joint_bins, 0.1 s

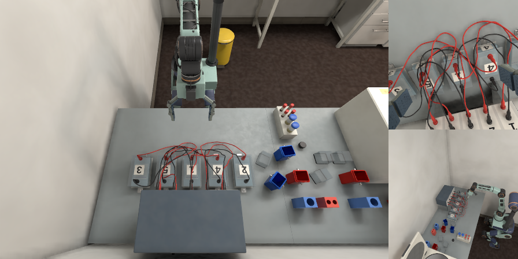R joints 15 6 17 82 -2 73 2, 539 1 265, 32 0 -95, 0 100 0, 138. Torso joints 136. Base. Camera 890 13 889, -44 0 -90, 0 100 0

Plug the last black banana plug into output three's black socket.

done
